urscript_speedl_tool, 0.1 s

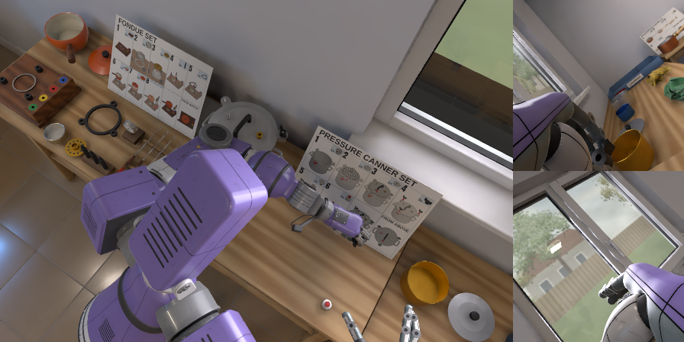R 275 823 100, -5 7 100, 96 -27 6, 96, tips 15 -12 123, 21 106 124, 4 106 125, -13 107 122. L 342 1143 349, 48 87 -13, -78 48 40, 14, tips 15 -32 124, 24 -61 125, 6 -61 125, -10 -43 55. Base. Camera 1335, 4 90 44, 100 -5 0

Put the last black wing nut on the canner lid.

speedl(in_tool([0.000, 0.000, 0.000, 0.00, 0.00, 0.00]), a=5) # right
rq_move(0) # right
set_thumb([0.000, 0.000, 0.000]) # right
set_index([0.000, 0.000, 0.000]) # right
set_middle([0.000, 0.000, 0.000]) # right
set_ring([0.000, 0.000, 0.000]) # right
speedl(in_tool([-0.117, 0.085, -0.211, 0.04, -0.02, -0.82]), a=5) # left
rq_move(255) # left
set_thumb([0.000, 0.000, 0.000]) # left
set_index([0.000, 0.000, 0.000]) # left
set_middle([0.000, 0.000, 0.000]) # left
set_ring([0.000, 0.000, 0.000]) # left
set_base([0.000, 0.000, 0.00])
